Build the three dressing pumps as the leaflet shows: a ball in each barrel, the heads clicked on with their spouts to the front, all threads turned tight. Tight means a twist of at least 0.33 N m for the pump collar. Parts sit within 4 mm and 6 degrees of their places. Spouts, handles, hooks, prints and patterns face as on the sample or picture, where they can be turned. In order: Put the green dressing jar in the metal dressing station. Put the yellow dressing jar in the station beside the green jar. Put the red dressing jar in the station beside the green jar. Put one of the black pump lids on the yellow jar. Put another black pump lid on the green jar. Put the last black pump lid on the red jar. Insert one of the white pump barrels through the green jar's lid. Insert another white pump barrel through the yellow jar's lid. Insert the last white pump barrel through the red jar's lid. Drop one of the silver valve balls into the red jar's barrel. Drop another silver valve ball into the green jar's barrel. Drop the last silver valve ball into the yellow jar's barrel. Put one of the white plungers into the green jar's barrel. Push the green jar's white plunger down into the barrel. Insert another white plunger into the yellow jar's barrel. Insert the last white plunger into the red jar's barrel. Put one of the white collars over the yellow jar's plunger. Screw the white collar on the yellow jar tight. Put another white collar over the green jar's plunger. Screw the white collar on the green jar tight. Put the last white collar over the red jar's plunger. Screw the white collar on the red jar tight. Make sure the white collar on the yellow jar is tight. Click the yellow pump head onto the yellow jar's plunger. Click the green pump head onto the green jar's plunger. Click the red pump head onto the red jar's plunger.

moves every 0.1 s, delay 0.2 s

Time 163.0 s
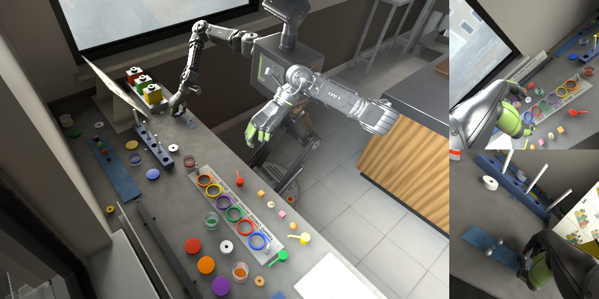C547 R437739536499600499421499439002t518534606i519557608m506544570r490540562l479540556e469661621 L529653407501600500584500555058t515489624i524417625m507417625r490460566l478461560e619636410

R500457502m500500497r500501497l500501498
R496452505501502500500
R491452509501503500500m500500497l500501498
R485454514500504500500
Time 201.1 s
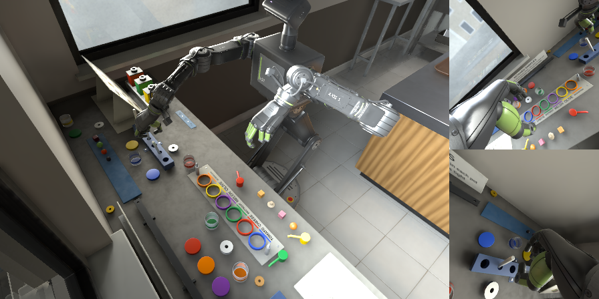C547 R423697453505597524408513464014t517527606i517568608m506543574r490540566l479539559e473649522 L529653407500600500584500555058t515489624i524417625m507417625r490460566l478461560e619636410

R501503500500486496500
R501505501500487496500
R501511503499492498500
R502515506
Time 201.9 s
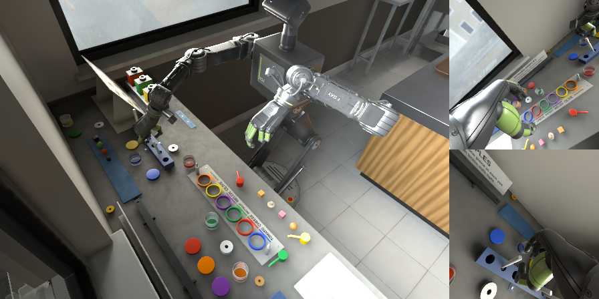C547 R424703453504597524421518442014t517527606i517568608m506543574r490540566l479539559e468653528 L529653407501600500584500555058t515489624i524417625m507417625r490460566l478461560e619636410

hold
hold
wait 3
R501505503500500499500
R501510504
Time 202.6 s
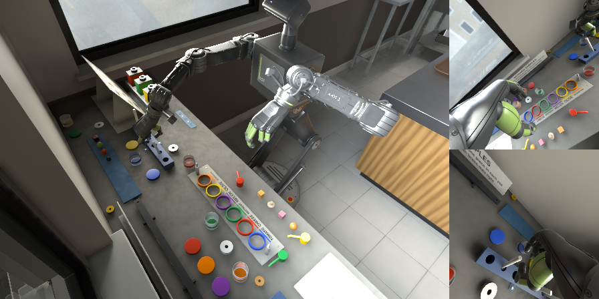C547 R424703453505597524420518442014t517527606i517568608m506543574r490540566l479539559e468653528 L529653407501600500584500555058t515489624i524417625m507417625r490460566l478461560e619636410

R500512505
R500511506t500505500i501495500e498503504
R501509505
R501504503i501494500
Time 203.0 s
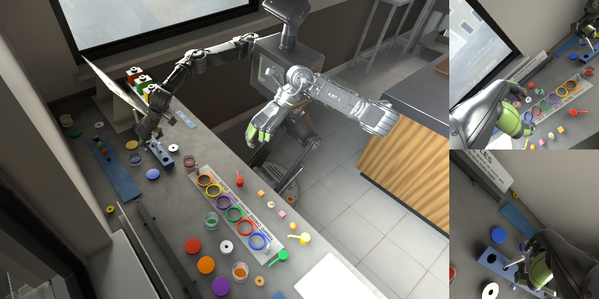C547 R424707454505597524421519442014t517527606i517568608m506543574r490540566l479539559e467655529 L529654407500600500584500555058t515489624i524417625m507417625r490460566l478461560e619636410

R501502502i500494500
R501500502t500501500i500494500
Rt500502500i500494500
Rt500503500i501494499
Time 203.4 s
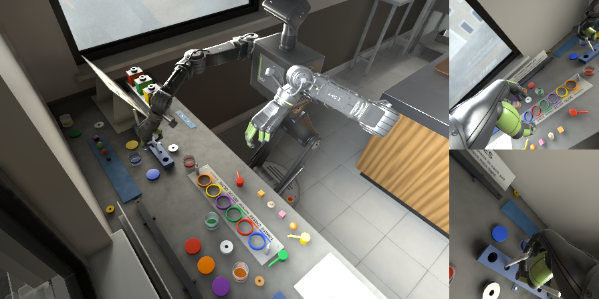C547 R424710454505597524421519442006t517532606i518561608m506543574r490540566l479539559e467655530 L529653407501600500584500555058t515489624i524417625m507417625r490460566l478461560e619636410

Rt500500499i500499499
Rt501507496i502492495m500500499r500500499l500500499
Rt502516491i503485489m500500497r500500497l500500498
Rt503521487i504480485l500500497
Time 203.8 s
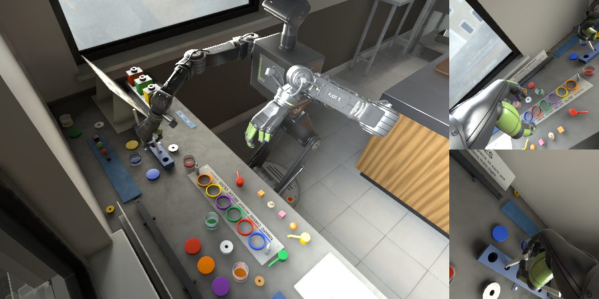C547 R424710454505597524421519442002t517532607i518556609m506543574r490540566l479539559e467655530 L529653407500600500584500555058t515489624i524417625m507417625r490460566l478461560e619636410

Rm500500497r500500497
Rt503522487i504479485m500500497r500500497l501501498
R501499503499500500500m500500497r500500497l501501498
R501498507495500500500i505478484m500500497r500500497l501501498
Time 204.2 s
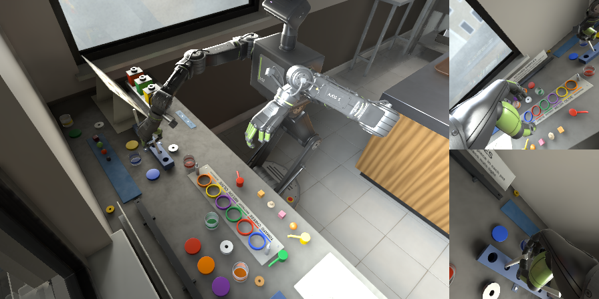C547 R424710454505597524421518442001t518534606i519556608m506543571r490540563l479539556e466655530 L529654407501600500584500555058t515489624i524417625m507417625r490460566l478461560e619636410

R501498512491500500500
R501498516488500500500m500500497r500501497l500500498
R501498517487500500500
R502498516488500500500m500500497l500500498
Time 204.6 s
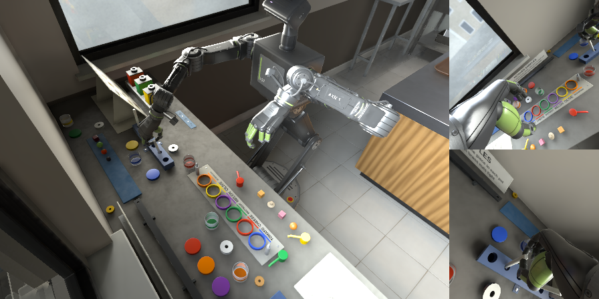C547 R424710456504598517420514441000t518535606i518556609m506544567r490540560l479540554e462655537 L529654406500600500584500555058t515489624i524417625m507417625r490460566l478461560e619636410

R502497513490500500500
R502492507494500500500m500501498r499501499l500501499
R501488503
R501491501
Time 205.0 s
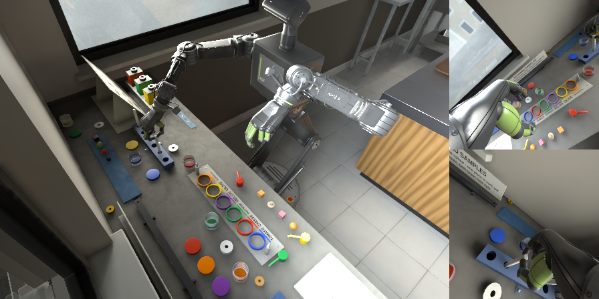C547 R424709462503600499420502440000t518535606i518556609m507544564r490541557l479540552e456657553 L529653407501600500584500555058t515489624i524417625m507417625r490460566l478461560e619636410

Rr500501499l500501499
hold
hold
hold
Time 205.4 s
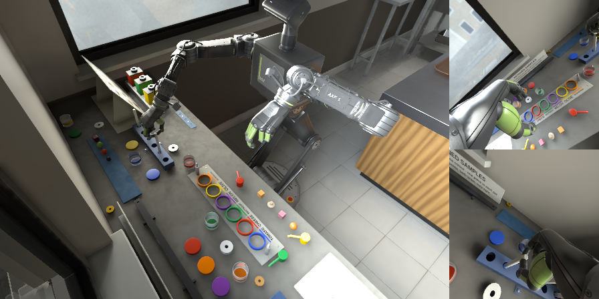C547 R424706462503600497420501440001t518535606i518556609m507545563r490542556l478542551e456656555 L529654406500600500584500555058t515489624i524417625m507417625r490460566l478461560e619636410

hold
hold
R501488502
R500477503
R499464507500501500500e501480503
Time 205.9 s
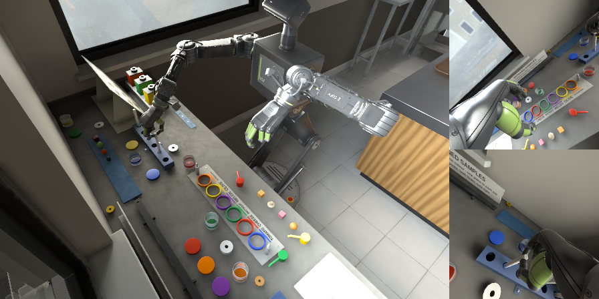C547 R424706462503600497420501440001t518535606i518556609m507545563r490542556l478542551e456656555 L529654407501600500584500555058t515489624i524417625m507417625r490460566l478461560e619636410

R497455512
R494450518500502500500
R492452524
R490459531500502499500
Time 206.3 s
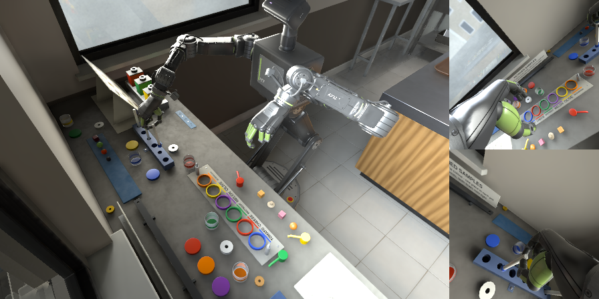C547 R424692464503600497420501440001t518535606i518556609m507545563r490542556l478542551e456649557 L529654407501600500584499555058t515489624i524417625m507417625r490460566l478461560e619637410

R488465537500503499500
R486476543500504500500e498491531
R485487548500504500500e499494538
R484494551500504500500
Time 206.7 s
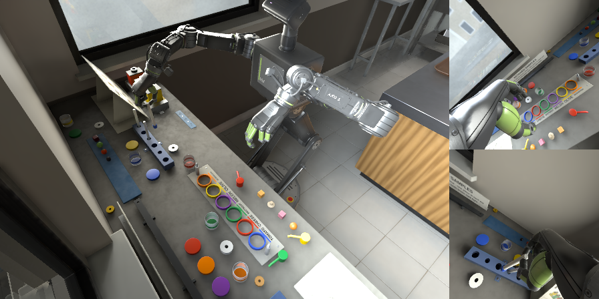C547 R419674477503600496418501443001t518535606i518556609m507545563r490542556l478542551e456642566 L529653407501600500584500555058t515489624i524417625m507417625r490460566l478461560e619637410

R484499552500504500500
R484499551500504500500
R483500551500504499500
R483500550500504499500
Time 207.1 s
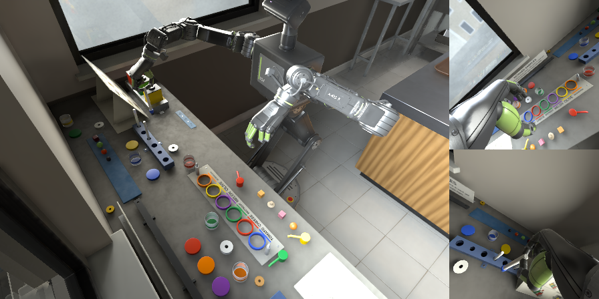C547 R412670498502600496414500448001t518535606i518556609m507545563r490542556l478542551e456642584 L529654407501600500584500555058t515489624i524417625m507417625r490460566l478461560e619636410

R484500550500504500500
R484500550500504500500e510503531
R484500550500504500500
R484500550500505500500
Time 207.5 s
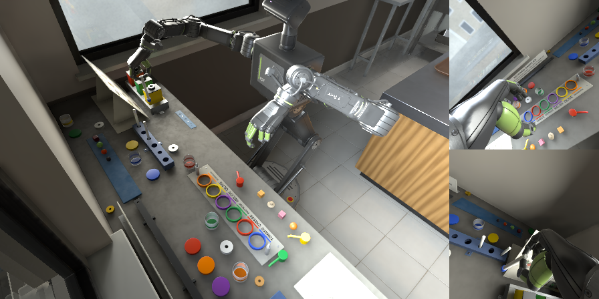C547 R405671520503600495411500454001t518535606i518556609m507545563r490542556l478542551e459645599 L529653407501600500584500555058t515489624i524417625m507417625r490460566l478461560e619636410

R484500550500505500500
R484500550500504500500
R484500550500504500500t503521487i506478482r500501500
R484500550500504500500
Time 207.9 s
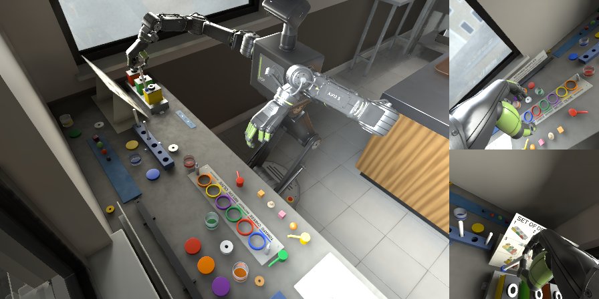C547 R397671542502600495408500460001t518535606i518556609m507545563r490542556l478542551e464647611 L529653407501600500584500555058t515489624i524417625m507417625r490460566l478461560e619636410

R485501550500504500500
R485500549500504500500
R485500546500504500500e508499510
R489501536500503500500
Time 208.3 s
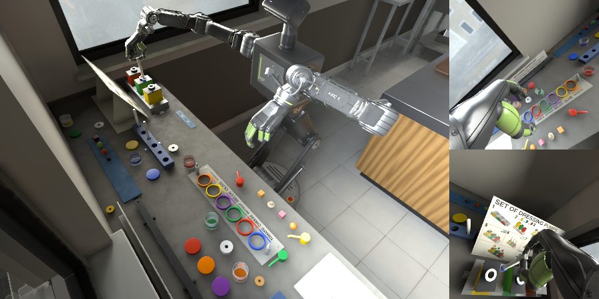C547 R390672564502600495406500466001t518535606i518556609m507545563r490543556l478542551e468650619 L529653407501600500584500555058t515489624i524417625m507417625r490460566l478461560e619636410

R493500525500502501500
R497500512
R500499503
hold
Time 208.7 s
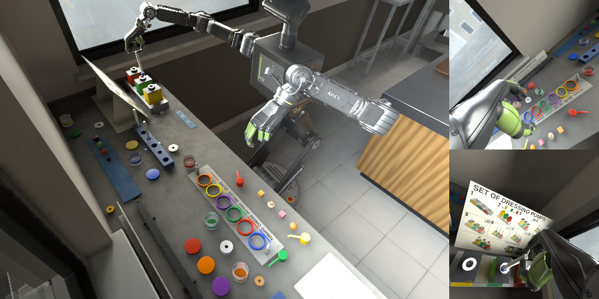C547 R385673581502600494405500470001t518535606i518556609m507545563r490543556l478542551e471650623 L529653407501600500584500555058t515489624i524417625m507417625r490460566l478461560e619636410

hold
hold
hold
R502498499
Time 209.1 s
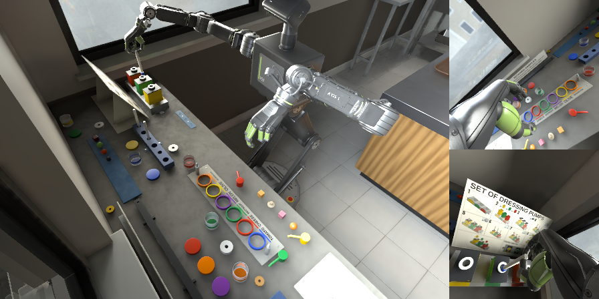C547 R384673582502600494405500470001t518535606i518556609m507545563r490543556l478542551e471650623 L529653407501600500584500555058t515489624i524417625m507417625r490460566l478461560e619636410

R503498498
hold
hold
R501502500500501502500
R501506499499501504500
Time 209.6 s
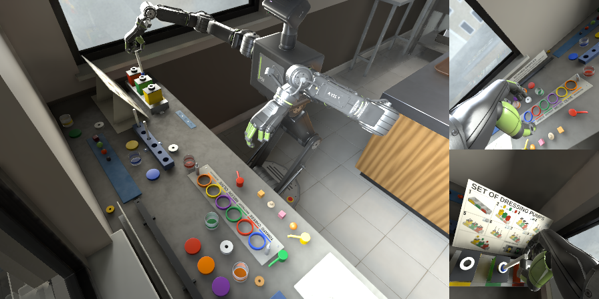C547 R385673581502600494405500470001t518535606i518556609m507545563r490543556l478542551e471650623 L529653407501600500584500555058t515489624i524417625m507417625r490460566l478461560e619636410

R501504499499500504500
R501500500
hold
hold
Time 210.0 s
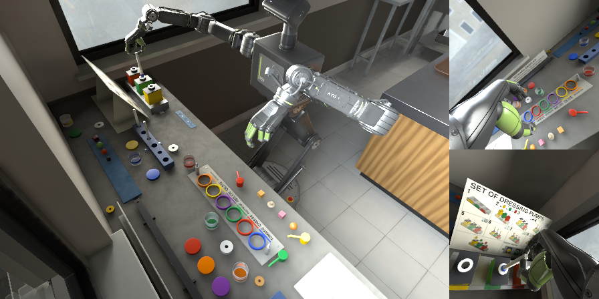C547 R384675581497600494404496471001t518535606i518556609m507545563r490543556l478542551e472651625 L529653407501600500584500555058t515489624i524417625m507417625r490460566l478461560e619636410

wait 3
R502499501
R502500502
R501501501
R501502500
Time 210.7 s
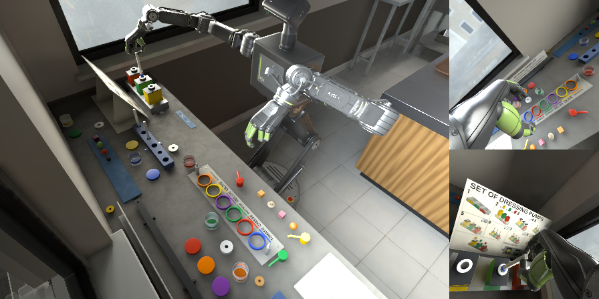C547 R384675581497600493405495471001t518535606i518556609m507545563r490543556l478542551e473652625 L529653407501600500584500555058t515489624i524417625m507417625r490460566l478461560e619636410

R501502500
R502502500
R502503500
R502504500
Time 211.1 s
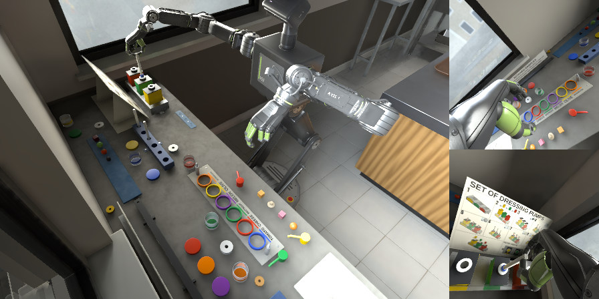C547 R384676581497600493405495471001t518535606i518556609m507545563r490543556l478542551e473652625 L529653407501600500584500555058t515489624i524417625m507417625r490460566l478461560e619636410

R501505501
hold
hold
hold
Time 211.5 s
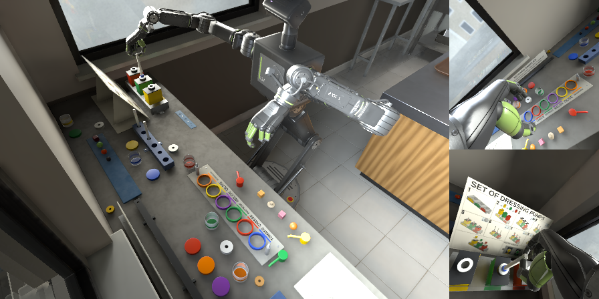C547 R385677581496600493405494471001t518535606i518556609m507545563r490543556l478542551e473652626 L529653407500600500584500555058t515489624i524417625m507417625r490460566l478461560e619636410

hold
hold
hold
hold
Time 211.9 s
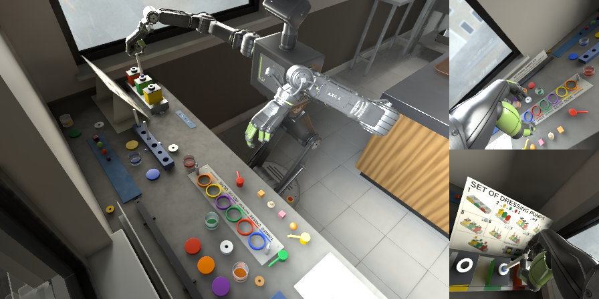C547 R384677581496600493405494471001t518535606i518556609m507545563r490543556l478542551e473652626 L529653407501600500584500555058t515489624i524417625m507417625r490460566l478461560e619636410

hold
hold
Rt503520488i506478481
R501505501
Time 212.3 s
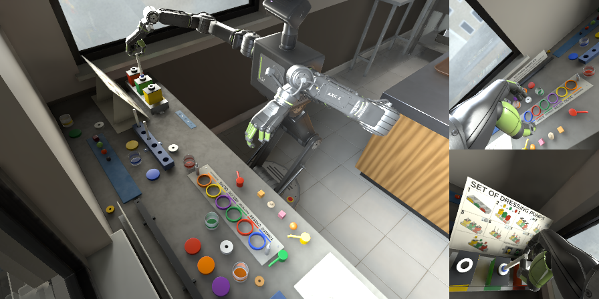C547 R384677581496600493405495471001t518535606i518556609m507545563r490543556l478542551e473652626 L529653407501600500584500555058t515489624i524417625m507417625r490460566l478461560e619636410

R501506501
R501507502
hold
hold
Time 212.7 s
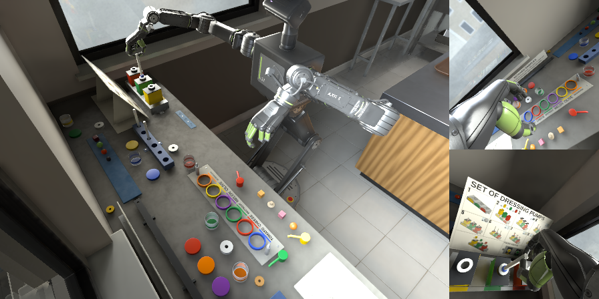C547 R385677581496600493405494471001t518534606i518556608m507545563r490543556l478542551e473652626 L529653407500600500584500555058t515489624i524417625m507417625r490460566l478461560e619636410

hold
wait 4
R500502502
R500498502
R500494501
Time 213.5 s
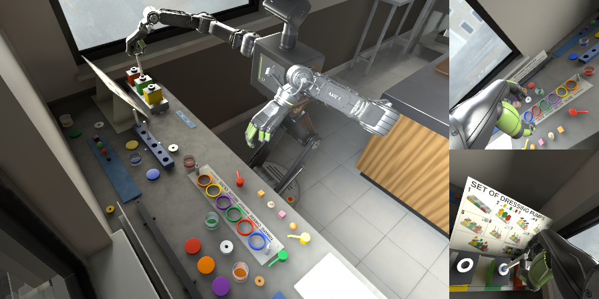C547 R385677581496600493405494471001t518534606i519556608m507545563r490543556l478542551e473652626 L529653407500600500584500555058t515489624i524417625m507417625r490460566l478461560e619636410

R501491501t501519489i505480484m500501500
R502492500t501515492i504483487m500501499r500501499
Rt500510495i503487491m500501498l500500499
Rt500509496i503488492m500500499
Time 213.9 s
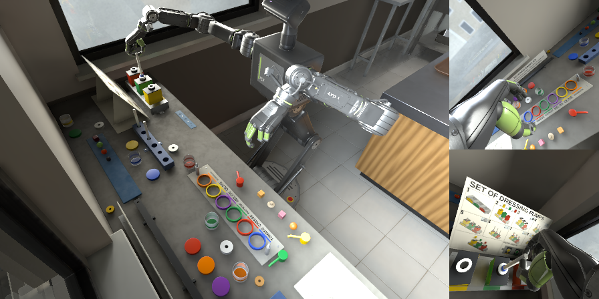C547 R384676581497600493404495471001t518534606i519556608m507545563r490543556l478542551e473652625 L528653407501600500584499555058t515489624i524417625m507417625r490460566l478461560e619636410

hold
Rm500500501l500500501
hold
hold
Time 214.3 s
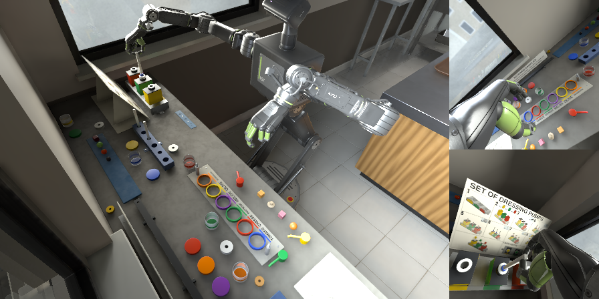C547 R384675581497600493405495471002t518534607i519556608m507545561r490544555l478542550e473652625 L529653407501600500584500555058t515489624i524417625m507417625r490460566l478461560e619636410

hold
hold
hold
hold
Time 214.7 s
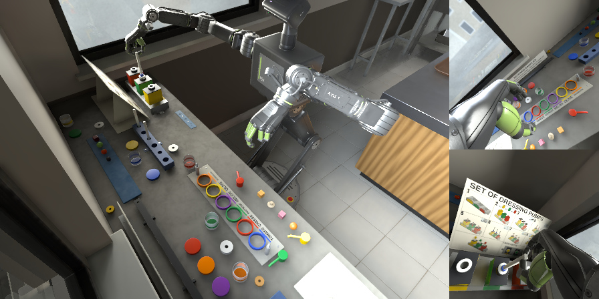C547 R384675581497600493405495471002t518534607i519556608m506546562r490544555l478542551e473652625 L529653407501600500584500555058t515489624i524417625m507417625r490460566l478461560e619636410

hold
hold
R501499500
R501501500
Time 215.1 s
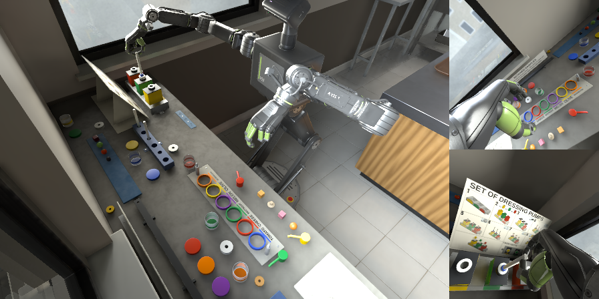C547 R384675581497600493405495471002t518534607i519556608m506546562r490544555l478542551e473652625 L529653407501600500584500555058t515489624i524417625m507417625r490460566l478461560e619636410

hold
R502501500
R502501500
R502502500
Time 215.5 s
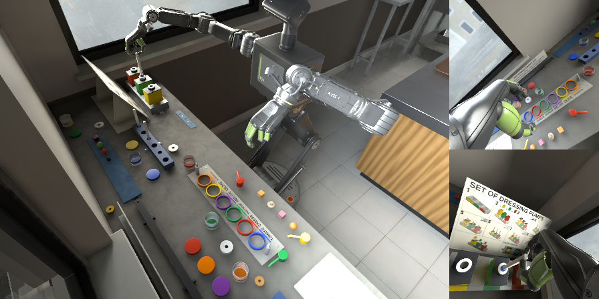C547 R384676581497600493405495471002t518534607i519556608m506546562r490544555l478542551e473652625 L529653407501600500584500555058t515489624i524417625m507417625r490460566l478461560e619636410

R501503500
R501504500
R501504501t501511495r500499500l501500500
R501504501501500499500t501513494i503485490
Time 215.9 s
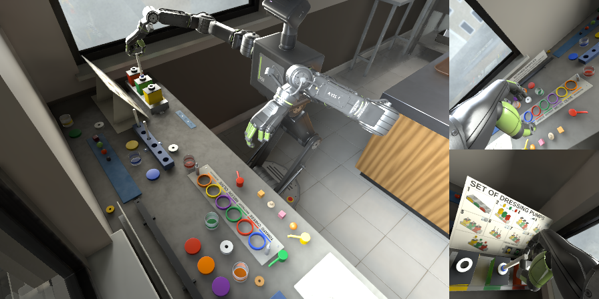C547 R384677581497600493405495471002t518534606i519556608m506546562r490544555l478542551e473652626 L529653407501600500584500555058t515489624i524417625m507417625r490460566l478461560e619636410

Rt502515492i504484488
Rt502517491i504482487
Rt502520488i505479484
Rt502521487i505479483
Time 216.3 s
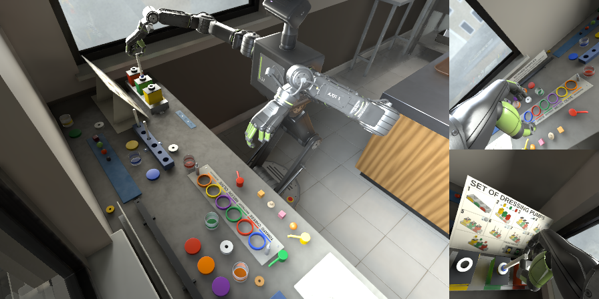C547 R384677581497600494405495471002t518534606i519556608m506546562r490543555l478542551e473652625 L529653407501600500584500555058t515489624i524417625m507417625r490460566l478461560e619636410

hold
hold
R501505501
R501506501
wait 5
R501502501
R501497501
R501493501
R501490501
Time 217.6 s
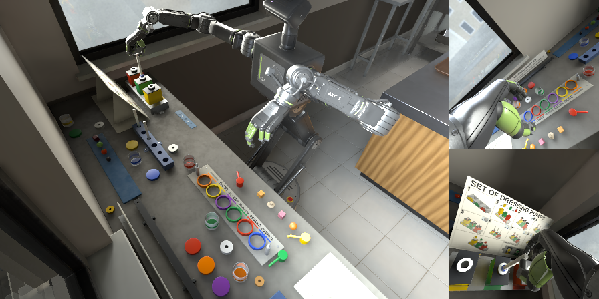C547 R384677581497600494405495471001t518534606i519556608m506546562r490543555l478542551e473652625 L529653407501600500584500555058t515489624i524417625m507417625r490460566l478461560e619636410

R502492500
R502495500
hold
Rt502517490i504481486
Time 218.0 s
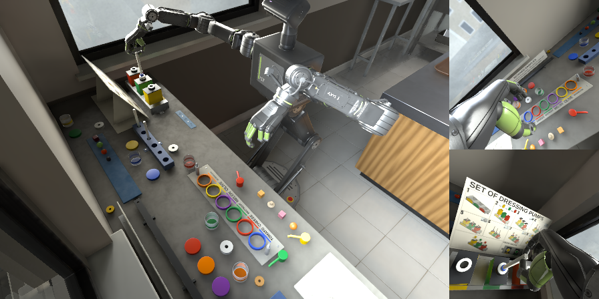C547 R384675581498600494404496471001t518534606i519556608m506546562r490543555l478542551e472652625 L529653407501600500584500555058t515489624i524417625m507417625r490460566l478461560e619636410

Rt501513493i503485489m500500499r499501499l500500499
Rt501509495i503488492
Ri502488492
Rm500500501l500500501
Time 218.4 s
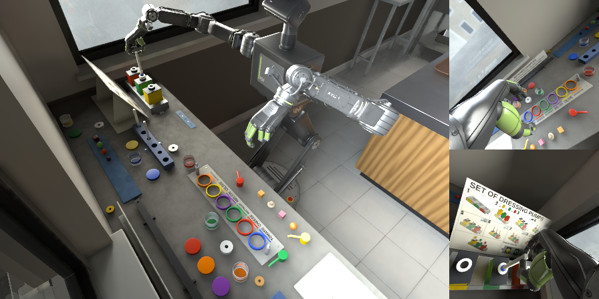C547 R384675581498600494405496471001t518534606i519556608m506546562r490543555l478542550e472652625 L529653407501600500584500555058t515489624i524417625m507417625r490460566l478461560e619636410

hold
Rr500500501
hold
hold
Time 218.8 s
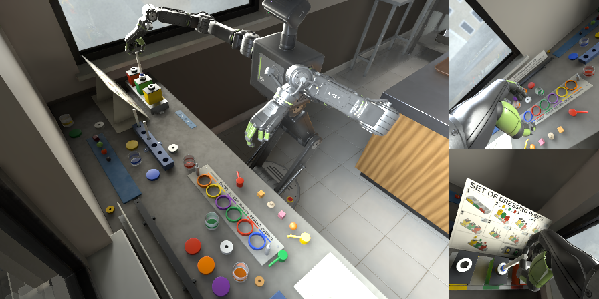C547 R384675581498600494405496471001t518534606i520556609m506546562r489544555l477542550e472652625 L529653407501600500584500555058t515489624i524417625m507417625r490460566l478461560e619636410

R500501501499500500500t501511495i501487491
R498503501498500499500
R499503501t502512494i502486490
R501502500
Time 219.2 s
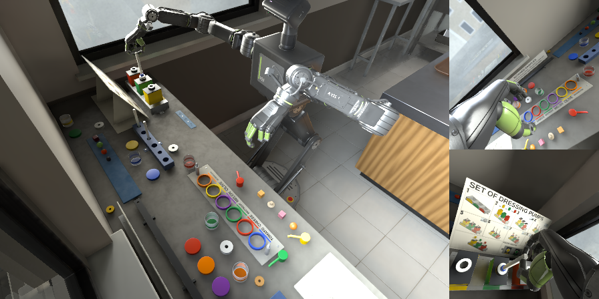C547 R384675582498600493404496471001t517534606i520556608m506546562r490544556l477542551e472652625 L529653407501600500584500555058t515489624i524417625m507417625r490460566l478461560e619636410

R502501500
R502501500t501513494i503485490
R501503500
R501505500
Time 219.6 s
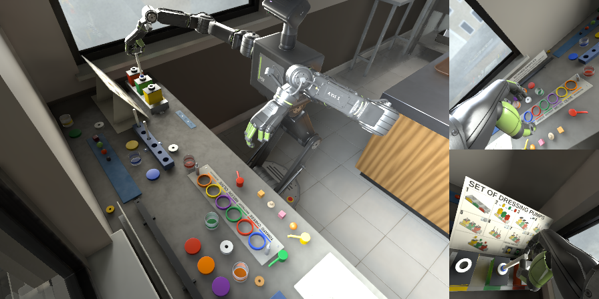C547 R383677582498600492404496471001t518534606i519556608m507546562r490544556l477542551e472652625 L529653407501600500584500555058t515489624i524417625m507417625r490460566l478461560e619636410

R501505500t501515492i503483488
Rt502517490i503482486
Rt503519489i504480484
Rt503521488i504478483
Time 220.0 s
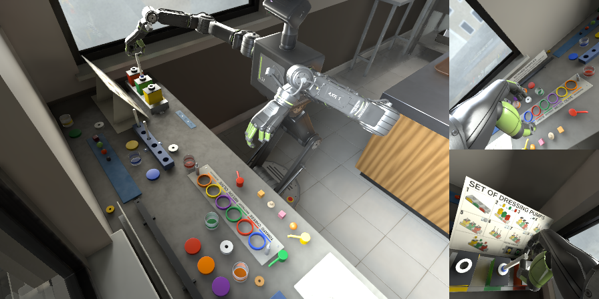C547 R384677581498600492404496471001t517534606i519556608m506546562r490544556l477542551e472652625 L529653407500600500584500555058t515489624i524417625m507417625r490460566l478461560e619636410

R501504501i505478483
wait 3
R501500501
R501497501
R501493501
R501490501t503518490i504481486
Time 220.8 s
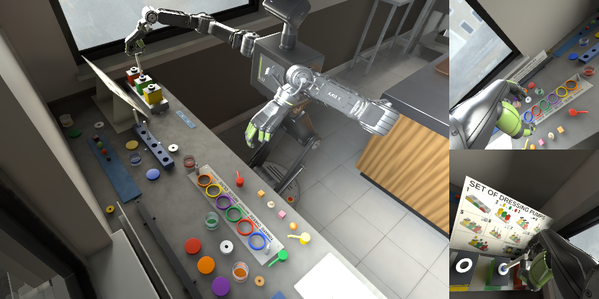C547 R384677581498600492404496471001t517534606i519556609m506546562r490544556l477542551e472652625 L529653407501600500584500555058t515489624i524417625m507417625r490460566l478461560e619636410

R502492500t502513493i503485489m500500499r500500499l501500499
Rt502509496i503488492
hold
hold
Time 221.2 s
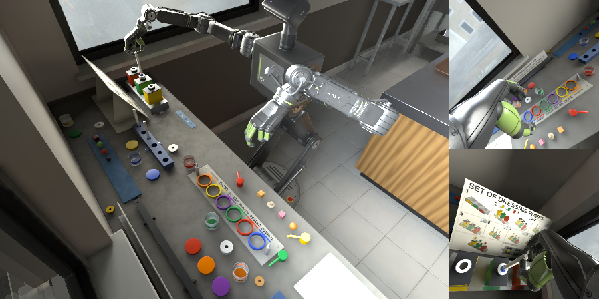C547 R383675582498600492404496471001t517534606i519556609m507546562r490544555l478542550e472652624 L529653407501600500584500555058t515489624i524417625m507417625r490460566l478461560e619636410

hold
hold
hold
hold
